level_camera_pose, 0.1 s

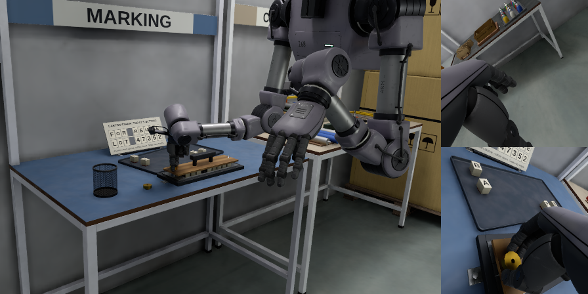R -147 446 1377, 0 100 0, -3 0 100, 24, tips 14 27 124, 22 67 125, 5 66 126, -12 43 55, -28 40 51. L 135 240 744, 0 100 0, 65 1 76, 96, tips 15 12 123, 26 -105 124, 5 -106 125, -16 -106 122, -40 -102 103. Base. Camera 501, 1 26 97, 100 -5 0
R463611594500600500497500600024t500500500i500500500m500500500r500500500l500500500 L534560436500600500565501576096t500500500i500500500m500500500r500500500l500500500 B500500500

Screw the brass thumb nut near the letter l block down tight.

R464612594501600500459500591024i500501500m500500499r500499501
